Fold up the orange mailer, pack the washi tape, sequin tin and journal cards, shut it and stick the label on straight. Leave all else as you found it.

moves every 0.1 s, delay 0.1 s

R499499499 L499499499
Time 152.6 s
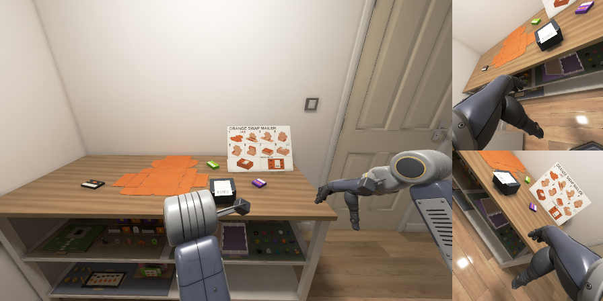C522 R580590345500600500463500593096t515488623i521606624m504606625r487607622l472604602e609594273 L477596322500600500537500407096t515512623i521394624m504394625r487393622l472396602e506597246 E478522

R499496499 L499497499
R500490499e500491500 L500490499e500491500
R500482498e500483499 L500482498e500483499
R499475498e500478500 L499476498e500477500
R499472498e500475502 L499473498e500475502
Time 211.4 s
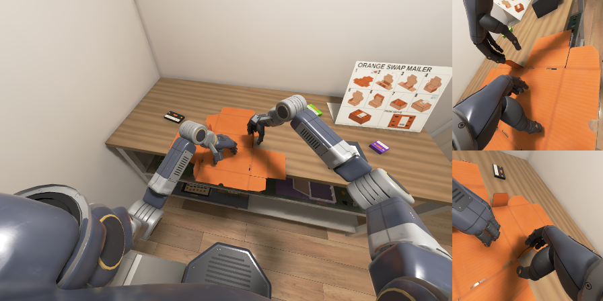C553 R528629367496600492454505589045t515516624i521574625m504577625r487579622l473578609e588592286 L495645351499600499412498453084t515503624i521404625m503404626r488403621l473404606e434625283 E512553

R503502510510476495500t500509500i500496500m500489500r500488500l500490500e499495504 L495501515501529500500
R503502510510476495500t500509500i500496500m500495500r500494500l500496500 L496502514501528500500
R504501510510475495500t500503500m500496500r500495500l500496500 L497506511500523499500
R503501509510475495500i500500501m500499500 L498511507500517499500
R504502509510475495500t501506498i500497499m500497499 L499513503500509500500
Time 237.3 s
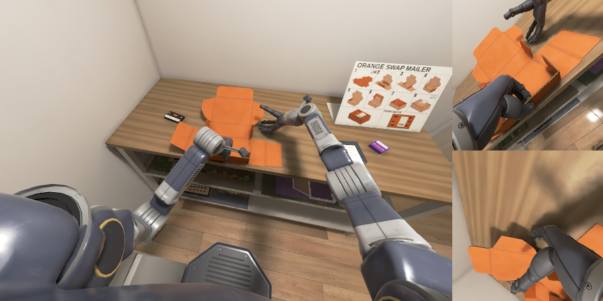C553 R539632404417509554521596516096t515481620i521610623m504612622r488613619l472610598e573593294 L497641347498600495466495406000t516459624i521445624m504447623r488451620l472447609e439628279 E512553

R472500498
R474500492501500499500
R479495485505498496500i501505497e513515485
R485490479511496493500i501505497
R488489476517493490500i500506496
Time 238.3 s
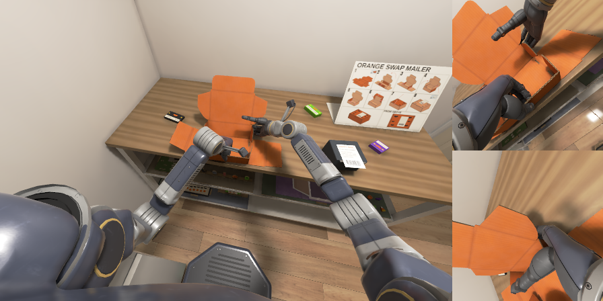C553 R521627386409510540535571561096t515481620i521617617m504612622r488613618l472613596e582611273 L497641347498600495466495406000t516459624i521445624m504447623r488451620l472447609e438628279 E512553

R499508477521485492500i500498501l499498501
R500511477521484492500i500496503r499498500l500497502
R502515479519483492500i500495504
R503515482517482493500i500495504
R502510489510488496500i500495503r498497501
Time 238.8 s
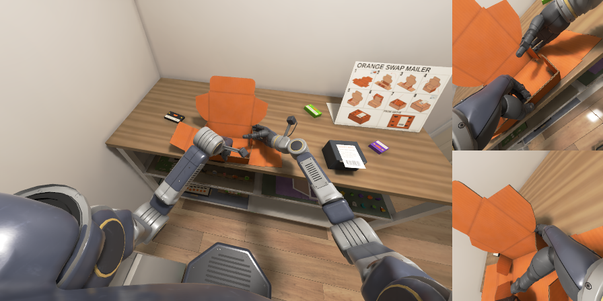C553 R521633374402513517520537591096t515481620i521616618m504613622r488614617l472610598e579619264 L497642347498600495466495406000t516459624i521445624m504447623r488451620l472447609e438628279 E512553

R500505495503495498500i499495503
Ri499495503r498497502
Ri499495503r499497502
Ri499494502
Ri498494502r499497501
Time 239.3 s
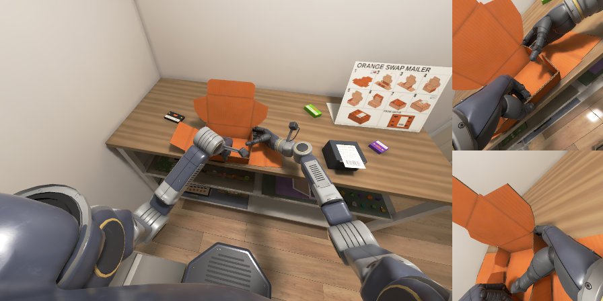C553 R522635372402515511515530594096t515481620i522614620m504612622r487613618l472610598e579619264 L497642347498600495466495406000t516459624i521445624m504447623r488451620l472447609e438628279 E512553

hold
hold
R497502497498499495500t500498498i499499500m500502499r500500499l500502498 L500509502
R496502496498499489500t500493496i499509494m500511493r500505495l500510492 L500508504
R496503496498498487500t502485490i499519485m500516488r499518486l499511490 L500508505
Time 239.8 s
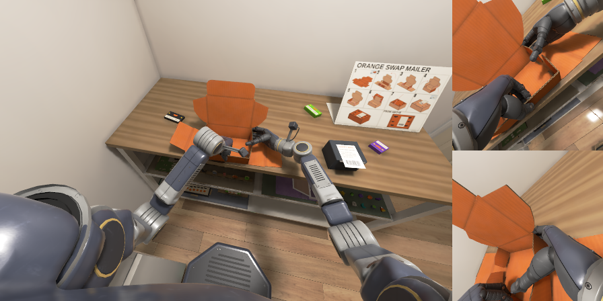C553 R522635371402520510516529594096t515481619i521612620m504614621r488614617l472611597e580618264 L497642348498600495466495406000t516459624i521446624m504448623r488451620l472447609e439627280 E512553

R497503497498498487500t501485488i499519484m500513489r499516486l499509491 L500508506
R499502498498499487500t499490491i499513487m500508493r500512489e513489507 L500508507
R498500498499499487500t499496495i500506493r501504497l499504496 L500509507
R498500498499499487500t499499498i500502497m500502498r501501501l499504496 L500508506
R497500497499498487500i501499501r500499502l499504495 L500508504
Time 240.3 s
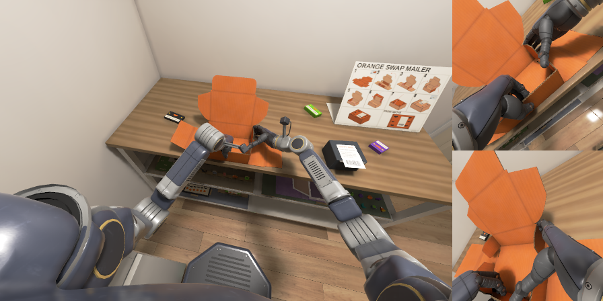C553 R520637370410543507520527594096t515464607i519636600m504631608r487632603l471621588e586613267 L497641351498600494465494406000t516459624i521446624m504448623r488450621l472447609e438626283 E512553

R497500497499498488500i502497503m500499500l499503496 L500508503
R496500497499498489500i502495506
R497500498500499492500i502494507
Ri503493507m499497501
Ri503492507m499497502
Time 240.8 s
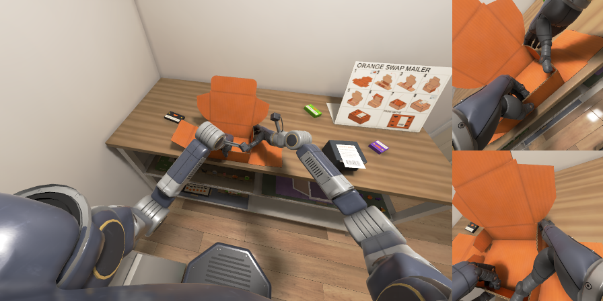C553 R521638369419558505524525594096t515464606i519635602m505632607r487631604l470623586e588610270 L497641352498600494465494406000t516459624i521446624m504448623r488450621l472447609e439626284 E512553

Ri503492507m499497502
Ri503492507m499497502
Ri503492507
Ri503492506
Ri503492506
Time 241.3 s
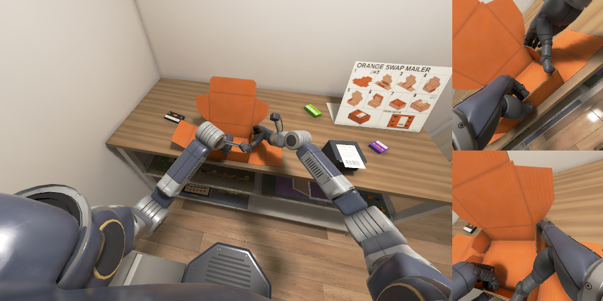C553 R521637369419558506524524594096t515464606i521632606m504630608r487631604l470623586e588610269 L497641352498600494466494406000t516459624i521446624m504448623r488450621l472447609e438626284 E512553

R495502495500499500500i502492506
R495505489502502499500i502492506 L500507501
R496508487504503499500i501492505 L500506501
R496510492504501499500i499492505m500499500
R497512497503499499500
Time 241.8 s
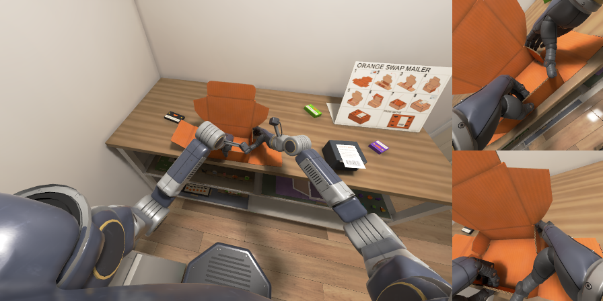C553 R521639366420559512528519594096t515464606i525629608m503629609r487631604l470623586e587615264 L498641352498600494465494406000t516459624i521446624m504448623r488450621l472447609e439626284 E512553

R498513499503499499500i497494504m500500499e499503496
R498512499502500499500i497494503m500501499
R498511499t495501501i496495503
Rt492502501i495496502
hold
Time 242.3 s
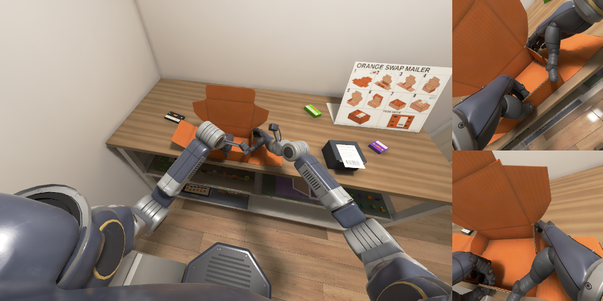C553 R521641366420559514528516595096t522462605i524628609m503630608r487631604l470623585e588615263 L497641352498600494466494406000t516459624i521446624m504448623r488450621l472447609e439626284 E512553

Rt490502502i495497502
Rt489503502 L499505501t501484493i500508497m500503499r500501500
Rt488503502i496497501 L499502501t500498500i500501500m500501500r500501500
Rt486503501 L500494501t500501500i500499500m500499500r500499500l500498500
Rt485503501 L500481501t500502500i500497500m500497500r500497500l500497500e498492516
Rt484504502i497497502 L495470501501500499500t500503499i500497499m500496499r500495500l500495500
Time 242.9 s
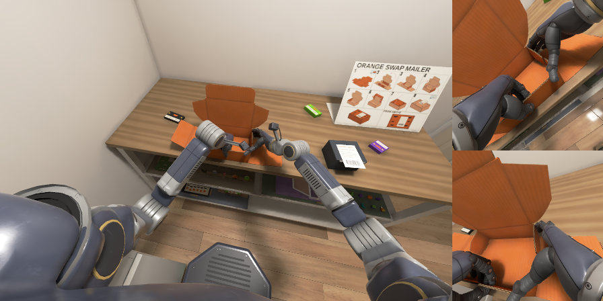C553 R521641366420559513528517595096t521462605i521629607m503630608r487631604l470624585e588614263 L497639352498600493466493406001t516461624i521444624m504447624r488450621l472446609e438624287 E512553

Rt484504502 L485469501501501498500t500507499i500492500m500492500r500489500l500490500
Rt483504502i498497502 L470476503502503495500t499517500i500484501m500484501r500485500l499483500
Rt483505502i498497502 L452485505504505491500t499522501i500479502m500483502r500482501l500481501
Rt482505502 L440490506506507489500i500485501m500483502r500482501
Ri499497502 L437491507506507489500m500490501l501490499
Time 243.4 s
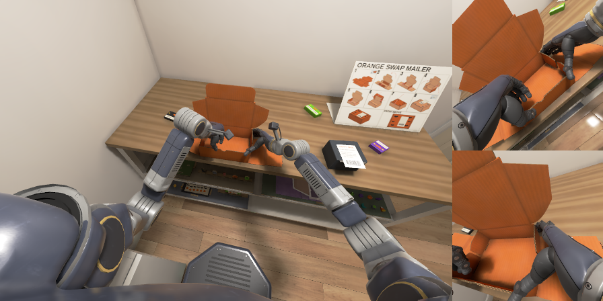C553 R521640366420559513528518594096t518463605i520629607m503630608r487631604l470624585e588614263 L482627354508600499460502408039t515480624i521425626m504428625r488430621l472425610e432626280 E512553

L437491507506507489500r500493500
L437492508506507489500
L438494511504508488500
L439497517502510486500
Ri500497502 L443498522501511484500e469481519
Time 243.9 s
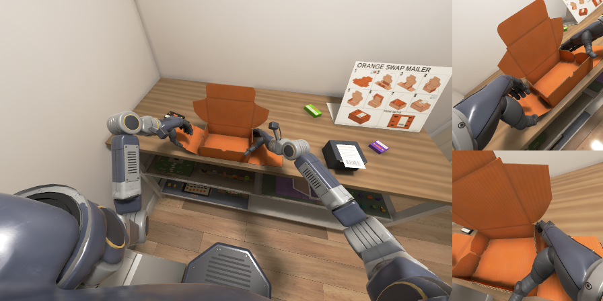C553 R521640366420559513528518594096t518463605i520630607m503630608r487631604l470624585e588614264 L449622360530595505450521416050t515486625i521421625m504421625r488420622l472418609e423625277 E512553

Rt483505502 L450499523501511484500
Rt483506503 L455500523500510485500
L464513518500507485500
L475529513500504486500
L487547506500500488500
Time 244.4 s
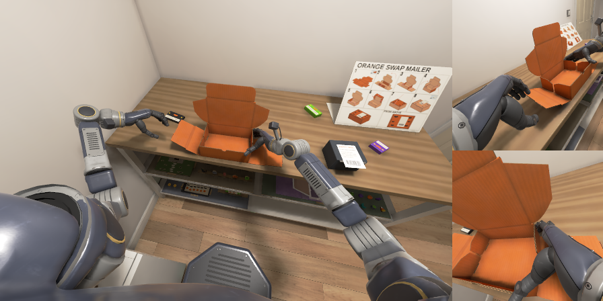C553 R521640366420559513528518594096t518463606i521630607m503630608r487631604l470624585e588614263 L425625371557582499445537425050t515486625i521421625m504421625r488420622l472418609e412613289 E512553

L497556501500497491500
L502542498500497494500
L502517499
hold
Rt483506503
